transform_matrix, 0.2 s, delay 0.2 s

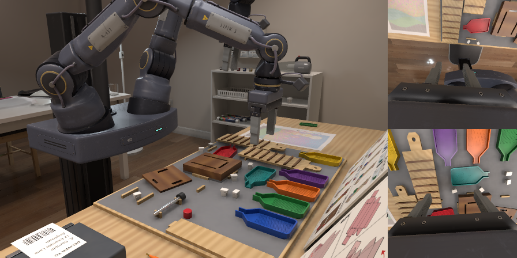R 565 28 112, -4 0 -100, -2 -100 0, 93. L 377 193 271, -17 1 -99, -3 -100 0, 46. Base. Camera 853 -721 354, -54 80 -28, 83 56 -1
right matrix: 0.999 -0.022 -0.037 0.565 -0.022 -1.000 -0.002 0.028 -0.037 0.003 -0.999 0.112; gripper: 0.093
left matrix: 0.985 -0.032 -0.172 0.377 -0.032 -0.999 0.006 0.193 -0.172 -0.001 -0.985 0.271; gripper: 0.046
base: 0.000 0.000 0.000

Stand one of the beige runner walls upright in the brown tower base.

right matrix: 0.998 -0.032 -0.047 0.596 -0.032 -1.000 0.001 0.111 -0.047 0.000 -0.999 0.070
left matrix: 0.984 -0.032 -0.173 0.377 -0.032 -0.999 0.006 0.193 -0.173 -0.001 -0.985 0.271
